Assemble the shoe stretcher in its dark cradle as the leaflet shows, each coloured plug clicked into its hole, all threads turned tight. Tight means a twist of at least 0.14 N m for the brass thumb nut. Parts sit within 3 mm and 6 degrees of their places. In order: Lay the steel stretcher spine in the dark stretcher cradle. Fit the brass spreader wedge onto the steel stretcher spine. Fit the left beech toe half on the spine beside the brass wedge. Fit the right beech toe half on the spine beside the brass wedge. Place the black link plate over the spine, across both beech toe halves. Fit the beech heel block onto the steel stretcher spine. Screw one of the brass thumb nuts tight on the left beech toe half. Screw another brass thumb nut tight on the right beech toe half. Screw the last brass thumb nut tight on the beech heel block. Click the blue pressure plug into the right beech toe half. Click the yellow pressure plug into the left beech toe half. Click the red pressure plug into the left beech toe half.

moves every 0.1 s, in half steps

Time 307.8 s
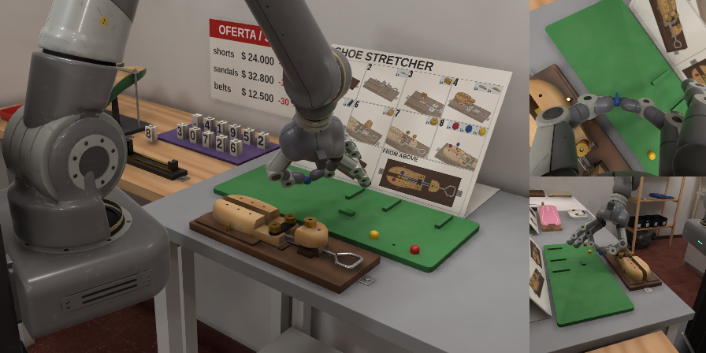C523 R522618522501586551597486521009t500482658i530604671m500514660r470603672e465481460

R473494495460478492500t500506497i500495503m500491496r500496502
R473496495459476491500t500507496i500495503m500490495r500495502
R471498494457476490500i500495502r500495503
R468498494457476485500
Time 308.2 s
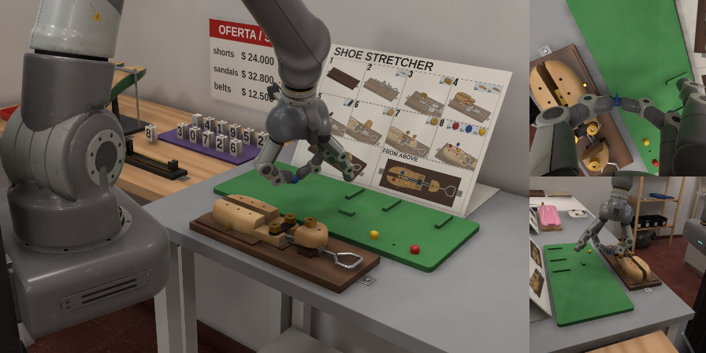C523 R516617519501597525591489541008t500482658i530598675m500514660r470598674e457480463

R466500493455474481500i500497501r500497502
R465502492454474479500
R462504493456472475500
R460504492457470471500e453510534
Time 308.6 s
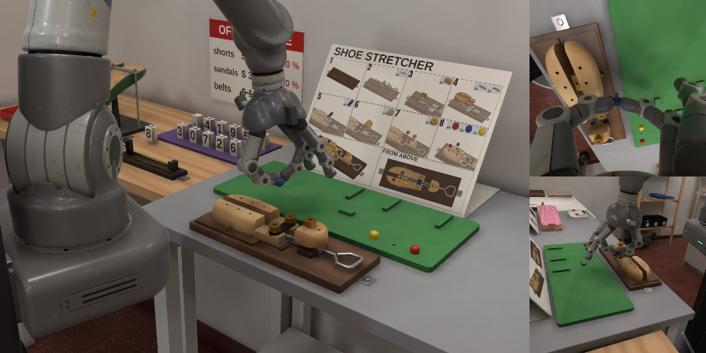C523 R509617517515599495579491561008t500482658i530596676m500514660r470596676e447481469

R459506491456470468500
R460512489457468466500e445520546
R455518489456466461500e444526552
R460518489465470462500e441528550
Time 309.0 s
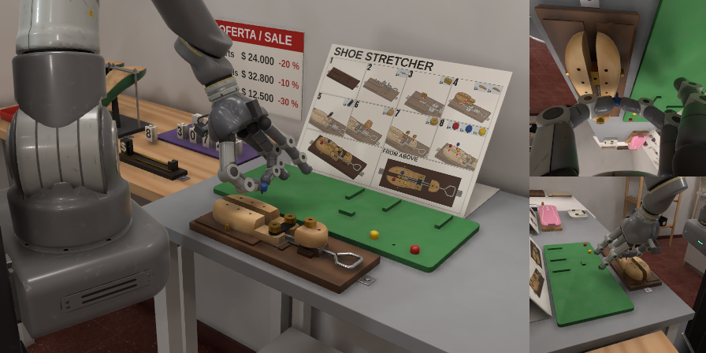C523 R500619514543586473560495580008t500482658i530595676m500514660r470596676e436485478

R471514494476478471500e447526540
R483510494487486483500e464518524
R495504497494494494500t500506497i500499501m500492496r500499500
Rt500504498m500495498
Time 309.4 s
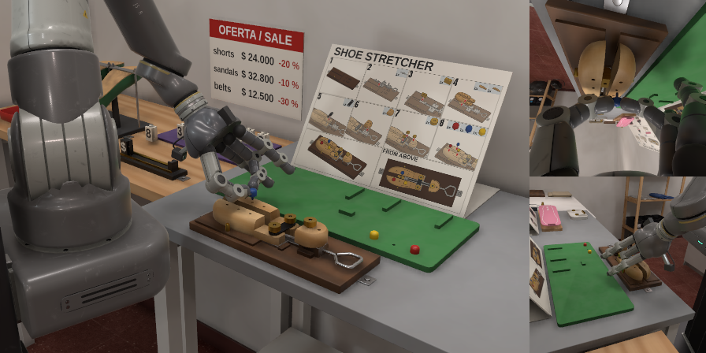C523 R496621513558576470550496587008t500482658i530595676m500514660r470595676e428488483

Rt500503498i500502499m500496498r500502499
Ri500504498r500505498
Ri500506497r500506497
R498502499
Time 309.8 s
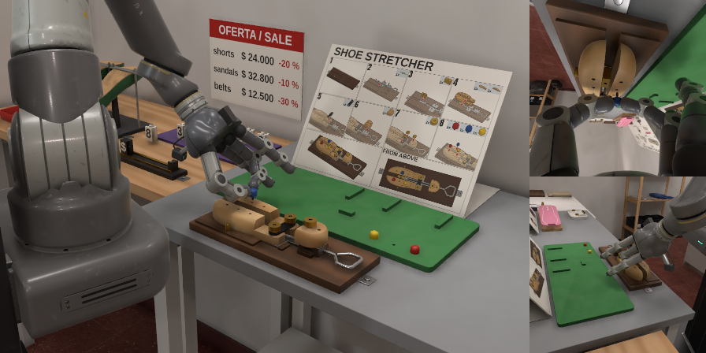C523 R496621513558576469550497587008t500482658i530598675m500514660r470599675e428488483

R498504499
R501508498i500502499r500502499
R501510498
R500510500
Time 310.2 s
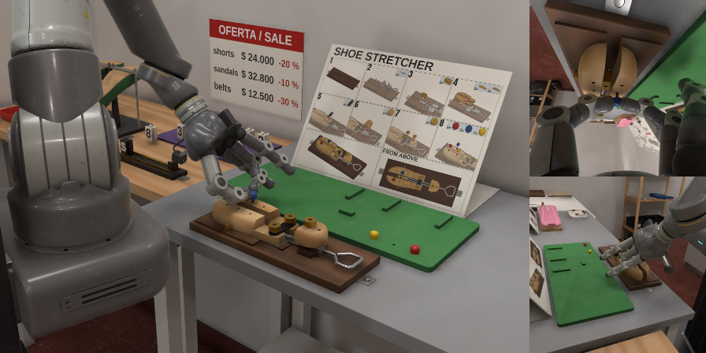C523 R496622513558576469550497587008t500482658i530601673m500514660r470601673e428489485

R500510500
R500510500
R500510500
R501510498
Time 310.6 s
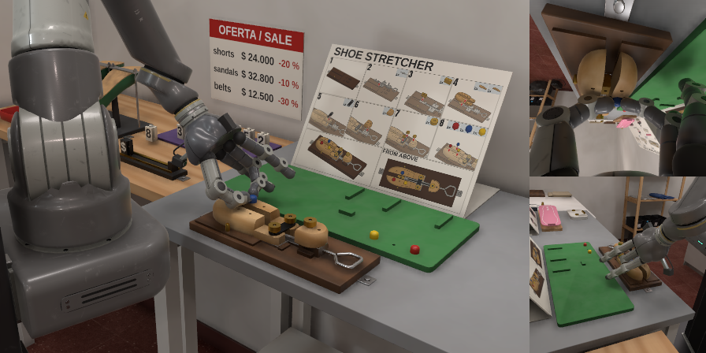C523 R496624513558575469550497586009t500483657i530602673m500514660r470602673e428490486

R500498500t500504499i500499500m500493497r500499501
Rt500503499i500497502r500496502
Ri500495502r500495502
Rt500504498i500495502
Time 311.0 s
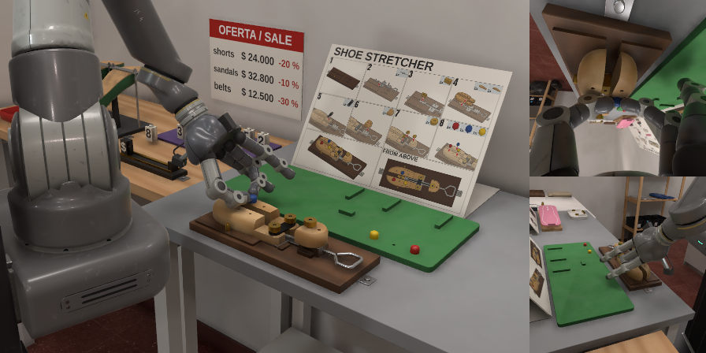C523 R496624513558576469550497587008t500482658i530599674m500514660r470599674e428490486

Ri500496502r500497501
hold
Rt500502499m500496499
Rt500501500i500501499m500499500r500501500
Rt500498500i500501499m500501500
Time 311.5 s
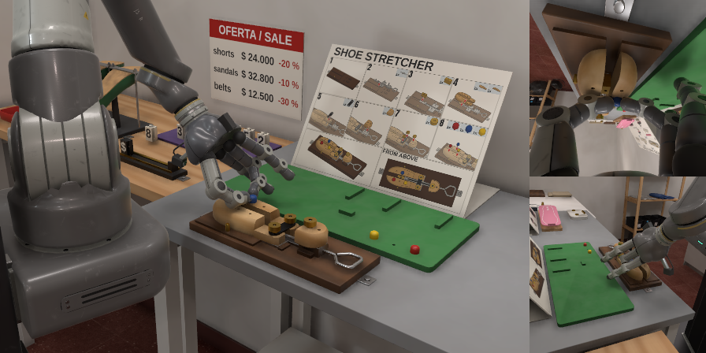C523 R496624513558576469550497587009t500482658i530596676m500514661r470596675e428490486

Rt500497500m500503500
hold
Rt500499500
hold
Ri500512494m500501500r500512493
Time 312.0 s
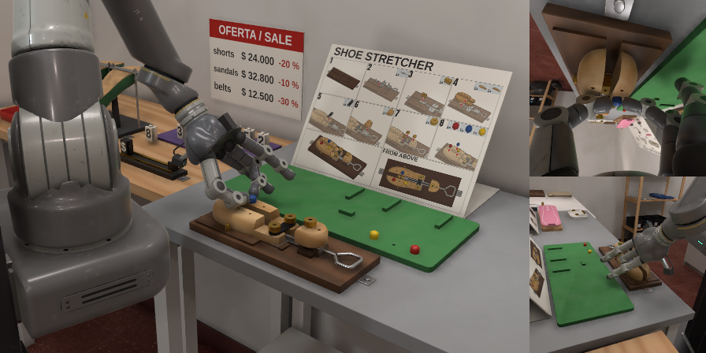C523 R496624513558576469550497586014t500480658i530597675m500517661r470597675e428490486

Ri500520489m500501499r500517490
R500496500502500501500i500520488r500519488
R500496500502500504500i500516489r500516488
R500498500503500507500i500510492r500511491
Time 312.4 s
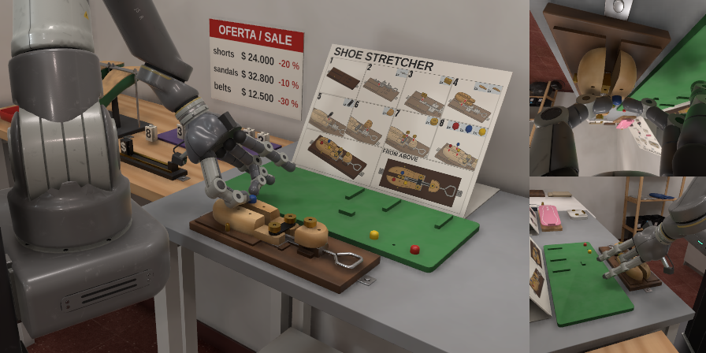C523 R496623513557577470550497587014t500480658i530617663m500518660r470616664e428489485

R500498500503500507500i500507494r500508494
R503498499504500505500
R504500498504500505500
R501500498503500507500i500501499
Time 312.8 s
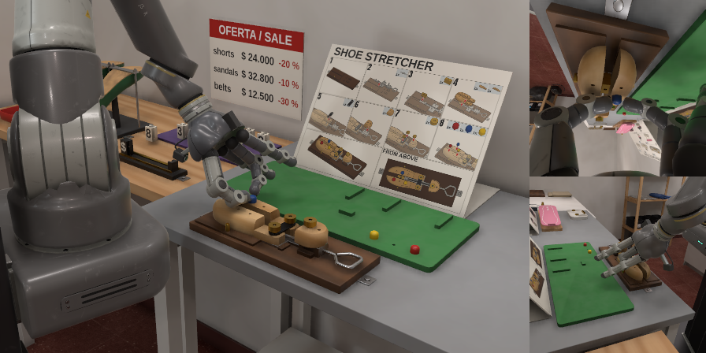C523 R497623513554580472550496586014t500480658i530624658m500518660r470625657e431487483

R500500500505500508500
R503498499505500508500
R503498499503500507500
R500500500504500505500
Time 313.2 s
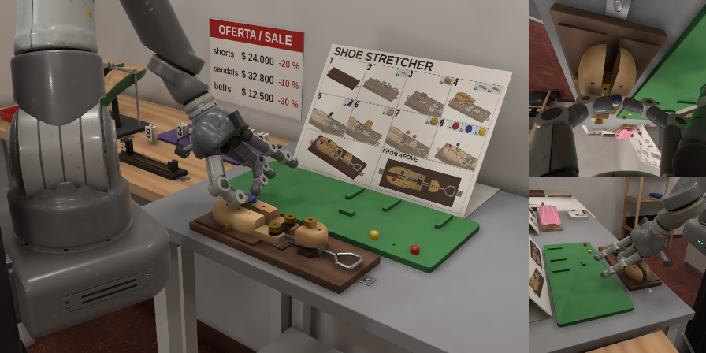C523 R497623513549583474550497586014t500480658i530624657m500518660r470624657e433486480

R500500500504500505500
R501500498503500507500
R503500499505500508500r500500499
R503500499506500506500
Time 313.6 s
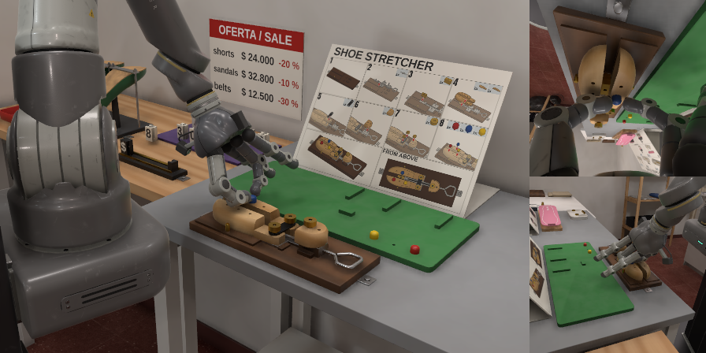C523 R497623513545586477550497586014t500480658i530624657m500518660r470624658e436484478

R501498498504500505500r500501499
R501500498501500506500r500505496
R501500498502500504500r500505496
Rr500503497
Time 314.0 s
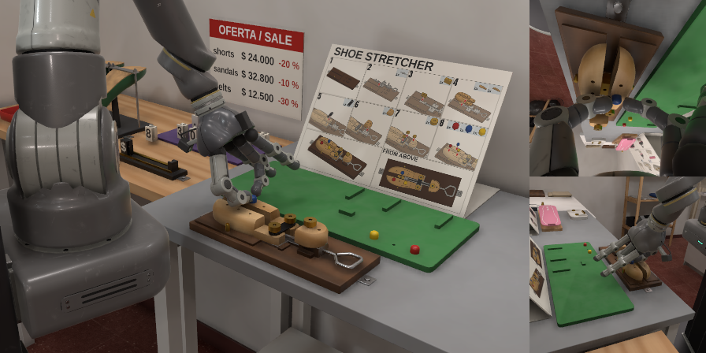C523 R497623513542588479550496586014t500480658i530624657m500518660r470625657e437483476

hold
Rt500503500m500497500
Rt500505500m500495500
hold
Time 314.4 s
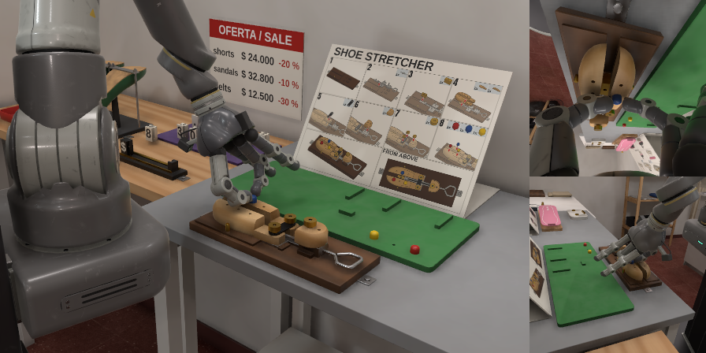C523 R497623512542588479550496586011t500482658i530624657m500516660r470622659e437483475

Rt500499500m500495500
Rt500500499m500498499
Rt500503498i500496503m500495497r500500499
Rt500506497i500493506m500493495r500496503
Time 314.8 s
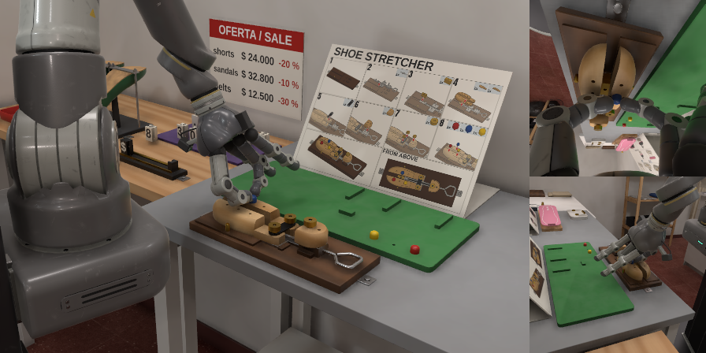C523 R497623512542588479550496586009t500482658i530624658m500514660r470621660e437483475

Ri500493506m500492495r500493506
Rt500507496i500492506m500491495r500493505
Ri500492506r500495504
Ri500492506r500496503
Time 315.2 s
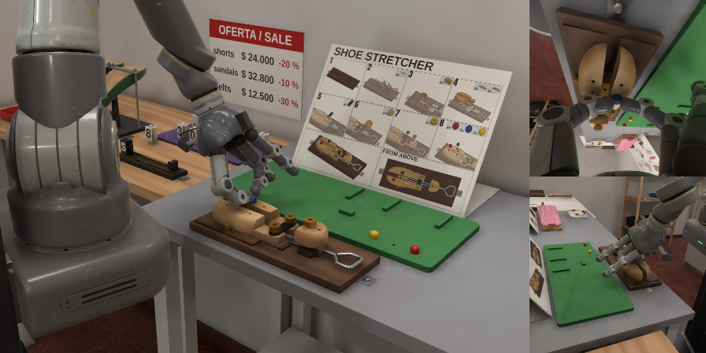C523 R497623512542588479550496586009t500482658i530614665m500514660r470612668e437483475

Ri500492505r500494504
Ri500492505r500497502
Ri500492505
Ri500492505r500499501
